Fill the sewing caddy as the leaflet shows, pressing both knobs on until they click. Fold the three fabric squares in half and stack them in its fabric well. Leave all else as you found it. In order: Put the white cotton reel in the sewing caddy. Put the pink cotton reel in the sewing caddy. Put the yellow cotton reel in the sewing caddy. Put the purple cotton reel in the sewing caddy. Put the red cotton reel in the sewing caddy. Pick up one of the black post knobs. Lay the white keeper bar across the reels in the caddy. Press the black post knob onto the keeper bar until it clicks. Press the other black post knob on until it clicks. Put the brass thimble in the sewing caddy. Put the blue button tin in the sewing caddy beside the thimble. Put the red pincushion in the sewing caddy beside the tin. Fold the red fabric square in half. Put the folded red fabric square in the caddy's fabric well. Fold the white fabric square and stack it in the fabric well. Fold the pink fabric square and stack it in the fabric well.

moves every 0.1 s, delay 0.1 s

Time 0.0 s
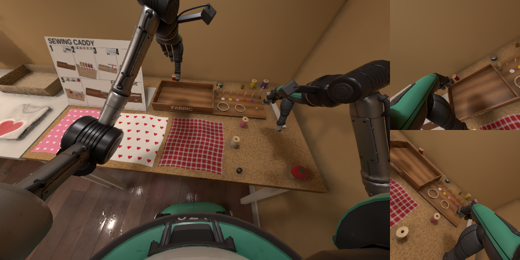C555 R566584326500600499496501600096t515488623i521606624m504606625r487607622l472604602e604586245 L486564365501600500504500400096t515512623i521394624m504394625r487393622l472396602e441569292

hold
L494500499501500500500e492500499
L485500498502501500500e479500498
L472501496502502500500e463499494
L460502495503503500500e456502489
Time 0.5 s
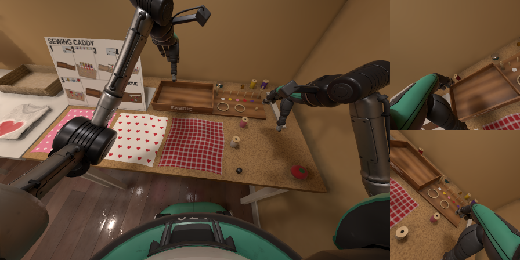C555 R566584326500600499496501600096t515488623i521606624m504606625r487607622l472604602e603586245 L481565364500600502503502400096t515512623i521394624m504394625r487393622l472396602e437569291

L454502494504504500500e458506483
L454502494504504500500
L454501494504503499500
L454502494504503500500
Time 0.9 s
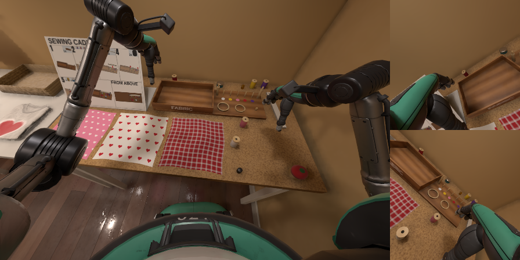C555 R566584326500600499496501600096t515488623i521606624m504606625r487607622l472604602e604586245 L463565362501600508498508400096t515512623i521394624m504394625r487393622l472396602e419572285

L454502494504503500500
L454503495504503500500
L453503497504503500500
L453504498504503500500
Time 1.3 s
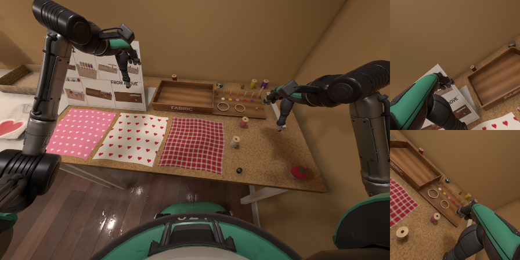C555 R566584326500600499496501600096t515488623i521606624m504606625r487607622l472604602e604586245 L443567360502599514493514401096t515512623i521394624m504394625r487393622l472396602e406575274

L454504498504503500500
L455505500505503500500
L454505501505503500500
L454506502504504500500
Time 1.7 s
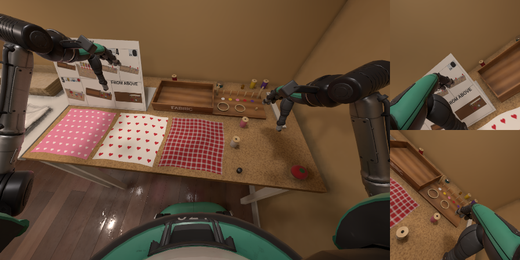C555 R566584326500600499496501600096t515488623i521606624m504606625r487607622l472604602e604586245 L423568360503598521488521403096t515512623i521394624m504394625r487393622l472396602e397575262

L454507503504504499500
L454507504504503499500
L455507505504503499500
L455508506504503500500
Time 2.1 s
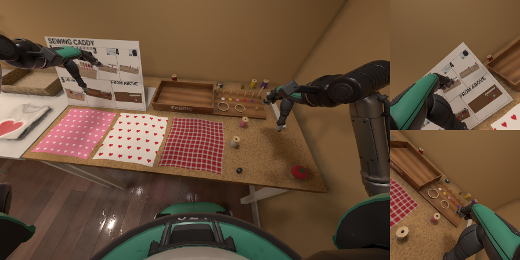C555 R566584326500600499496501600096t515488623i521606624m504606625r487607622l472604602e604586245 L403571362505596527483527405096t515512623i521394624m504394625r487393622l472396602e392575255

L455508507504503500500
L455508507504503499500
L455508508505503499500
L455508508505503500500
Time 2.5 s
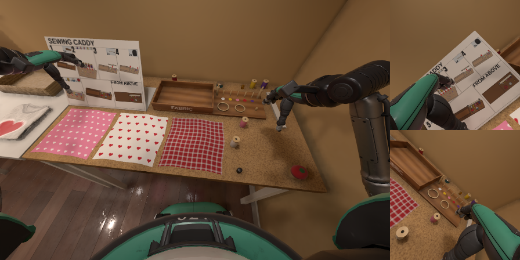C555 R566584326500600499496501600096t515488623i521606624m504606625r487607622l472604602e604586245 L384574365508594533479534408096t515512623i521394624m504394625r487393622l472396602e390573254

L461507506504502500500
L470505504503502500500
L482503503
L493501501
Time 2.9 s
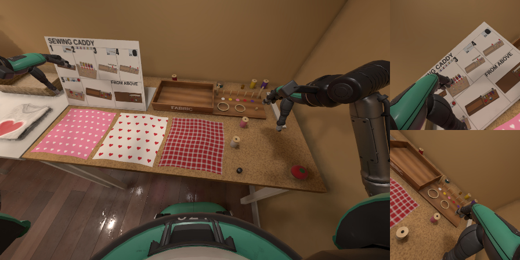C555 R566584326500600499496501600096t515488623i521606624m504606625r487607622l472604602e604586245 L369577368510592537476539411096t515512623i521394624m504394625r487393622l472396602e390570257

L499500500
hold
hold
hold
L505498492499499500500
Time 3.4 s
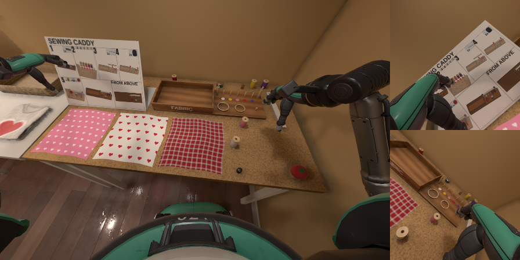C555 R566584326500600499496501600096t515488623i521606624m504606625r487607622l472604602e604586245 L368577368510592538476539411096t515512623i521394624m504394625r487393622l472396602e390569258

L511497484497497500500
R500499499 L518496474495496500500
L523494467493495500500
L525494463492495501500e496508471
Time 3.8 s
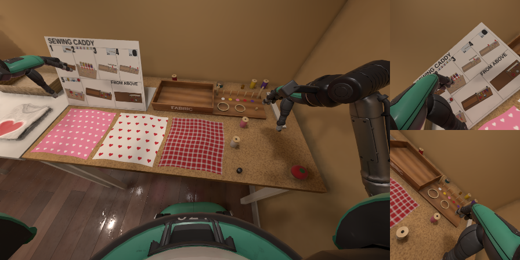C555 R566584326500600499496501600096t515488623i521606624m504606625r487607622l472604602e604586245 L374576360508594533480534408096t515512623i521394624m504394625r487393622l472396602e388572251

L525494463492494501500
L525495464492494500500
L525494464492495500500
L525494464491495500500
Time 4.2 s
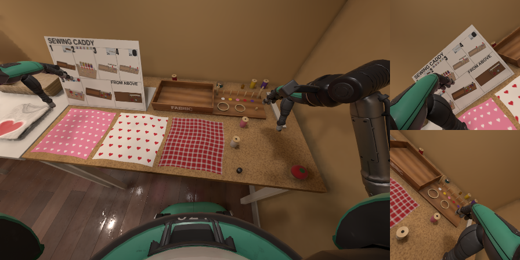C555 R566584326500600499496501600096t515488623i521606624m504606625r487607622l472604602e604586245 L384574344504597523488524404096t515512623i521394624m504394625r487393622l472396602e387575239

L525494464491494500500
L525494464491494500500
L525495464491495500500
L525495464492495501500
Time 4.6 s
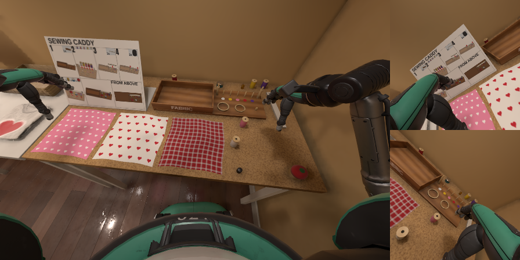C555 R566584326500600499496501600096t515488623i521606624m504606625r487607622l472604602e604586245 L395571328502599512496512401096t515512623i521394624m504394625r487393622l472396602e387576231

L524495465492495501500
L520495471493496500500
L514497479494497499500
L507499489
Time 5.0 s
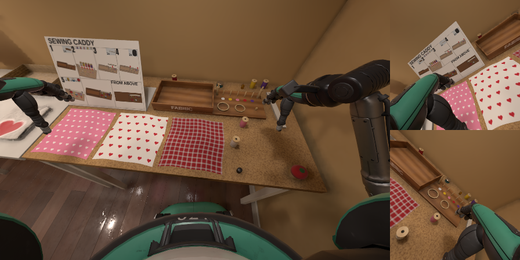C555 R566584326500600499496501600096t515488623i521606624m504606625r487607622l472604602e604586245 L404570314500600503503503400096t515512623i521394624m504394625r487393622l472396602e388577227

L502499497498499500500
L500499500
L500500500500500500500
hold
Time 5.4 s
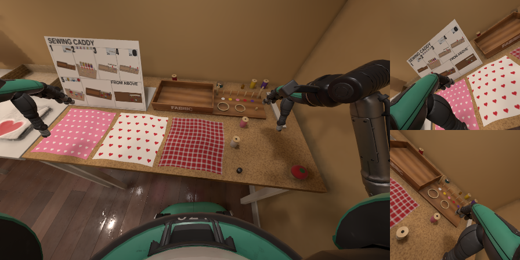C555 R566584326500600499496501600096t515488623i521606624m504606625r487607622l472604602e604586245 L405569312500600500504500400096t515512623i521394624m504394625r487393622l472396602e388576227

hold
B500501499
B501509491
B504522476
B507535463
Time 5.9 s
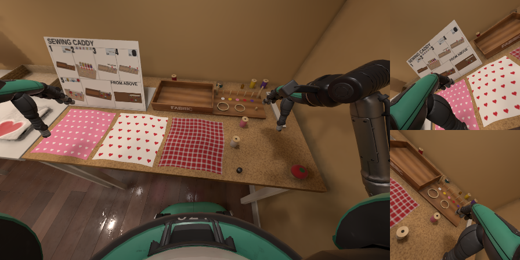C555 R566584326499600499496501600096t515488623i521606624m504606625r487607622l472604602e603586245 L405569312500600500504500400096t515512623i521394624m504394625r487393622l472396602e387577227

B508541457
B507540459
B505530468
B502515483
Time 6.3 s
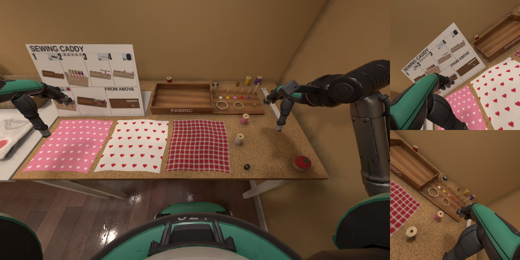C555 R567584326500600499496501600096t515488623i521606624m504606625r487607622l472604602e605586245 L405570312501600500504500400096t515512623i521394624m504394625r487393622l472396602e389577226

hold
hold
hold
hold
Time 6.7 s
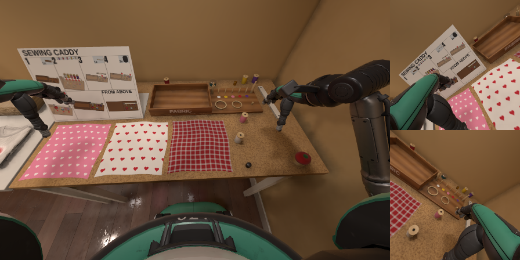C555 R566584326500600499496501600096t515488623i521606624m504606625r487607622l472604602e603586245 L405569312500600500504500400096t515512623i521394624m504394625r487393622l472396602e387577227

hold
hold
Ri501500500m501500500r500484501l500495502
Ri502500500r500456492l502471507
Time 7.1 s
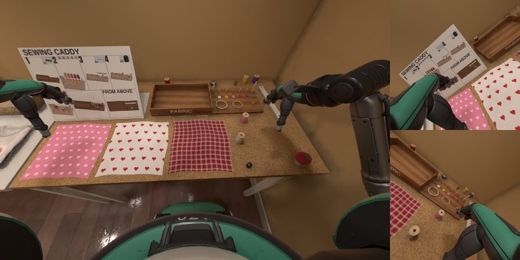C555 R566584326500600499496501600096t515488623i521606624m504606625r487607622l472604602e604586245 L405570312500600500504500400096t515512623i521394624m504394625r487393622l472396602e388577226

Ri502500500m502500500r502438465l506442491
Rr503453448l507442463
Rr502479458l505468455
Rl501493470
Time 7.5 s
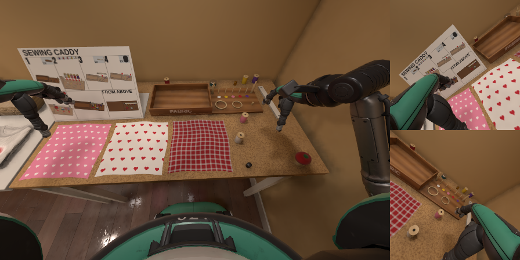C555 R566584326500600499496501600096t515488623i523605624m506606625r489543589l478546593e604586245 L405570312500600500504500400096t515512623i521394624m504394625r487393622l472396602e388577226

Rl500500490
Rt500501500i500495501m500498500r500501496l500500494
R497502499t500507501i500490501m500493500
R492505499t500511501i501486501m500488500
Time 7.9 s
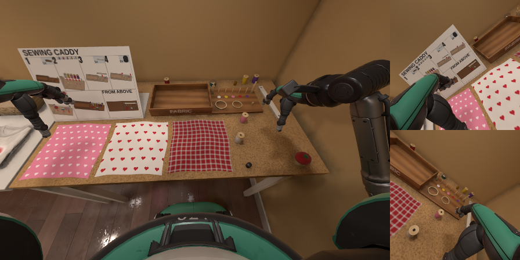C555 R566584326500600499496501600096t515488623i523604625m506606625r490540569l479538562e604586245 L405570312500600500504500400096t515512623i521394624m504394625r487393622l472396602e388577226

R487509498t500515501i501488500m500488500r500500499
R483511497t500513500i500489500m500488500
R481513497t500506500i500496500m500490500
R480514497t500506500i500497500m500495500
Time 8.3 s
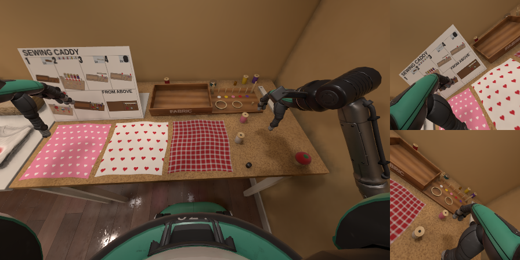C555 R561587325500600499496501600071t515504624i524588625m506592625r490540566l478539559e602587244 L405570312500600500504500400096t515512623i521394624m504394625r487393622l472396602e388577226

R480514497m501500500
R481514497t500512500i500495500m500498500r500500498l501500499
R483515497t500501500i500499500m500499500r501500500l501500500
R486517497m500498500r500500501
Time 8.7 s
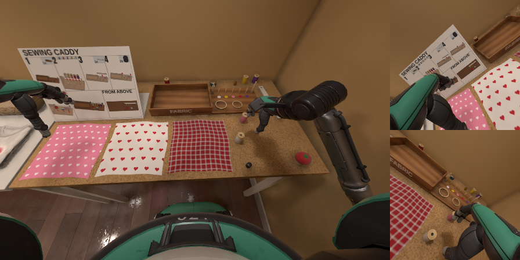C555 R553594324500600499496501600060t515511624i524584626m506587625r490540566l478539559e600589244 L405570312500600500504500400096t515512623i521394624m504394625r487393622l472396602e388577226

R490520498r500500501
R494522499
R497519500
R498515500
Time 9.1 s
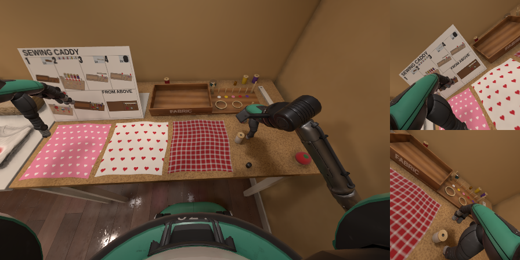C555 R548602323500600499496501600060t515509624i524584626m506585625r490540566l479539559e598591240 L405570312500600500504500400096t515512623i521394624m504394625r487393622l472396602e388577226

R499508499
R500503499
R500500500
hold
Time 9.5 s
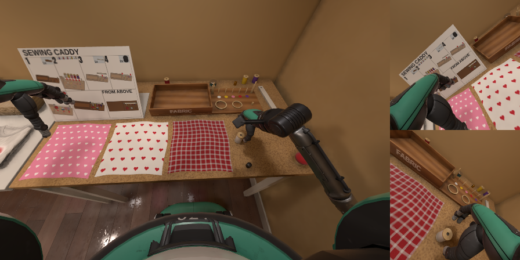C555 R548606323500600499496501600060t515509624i524584626m506585625r490540566l479539559e598591238 L405570312500600500504500400096t515512623i521394624m504394625r487393622l472396602e388577226

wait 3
R501499500
hold
hold
R500503500
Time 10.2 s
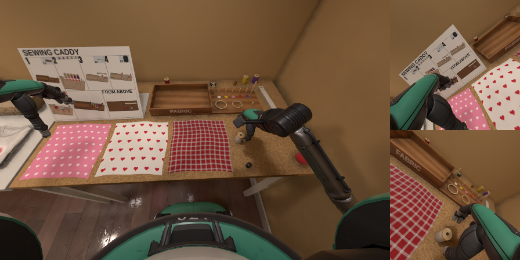C555 R548606323500600499496501600060t515509624i524584626m506585625r490540566l479539559e598591238 L405570312500600500504500400096t515512623i521394624m504394625r487393622l472396602e388577226

R500506500
R500510500500499500500
R500514499
R500515499
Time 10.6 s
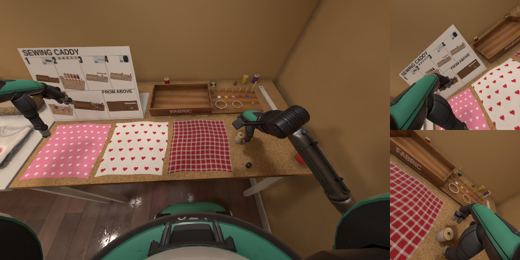C555 R548609323500600499495501600060t515509624i524584626m506585625r490540566l479539559e598591237 L405570312500600500504500400096t515512623i521394624m504394625r487393622l472396602e388577226

R500514500
R500511500
R500508500
R500505500
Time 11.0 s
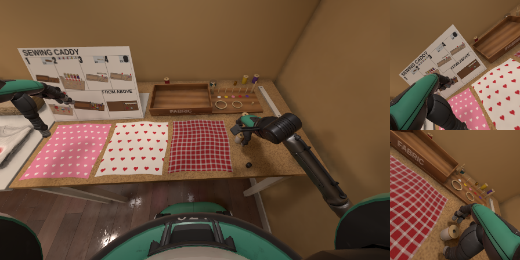C555 R548615323500600499495501600060t515509624i524584626m506585625r490540566l479539559e598591234 L405570312500600500504500400096t515512623i521394624m504394625r487393622l472396602e388577226

hold
hold
hold
Rt500505500i500495500m500495500
hold
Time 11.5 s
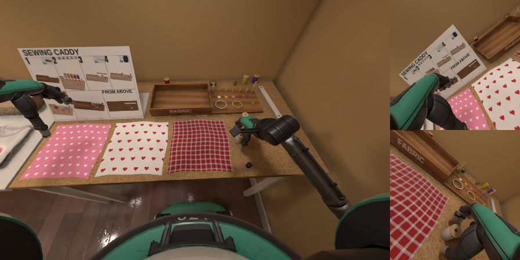C555 R548616323500600499495501600060t515509624i524584626m506585625r490540566l479539559e598592233 L405570312500600500504500400096t515512623i521394624m504394625r487393622l472396602e388577226

Rt500505500i500495500m500495500
Rt500504500i500495500m500495500
Rt500504500i500495500m500495500
Rt500504500i500495500m500495500
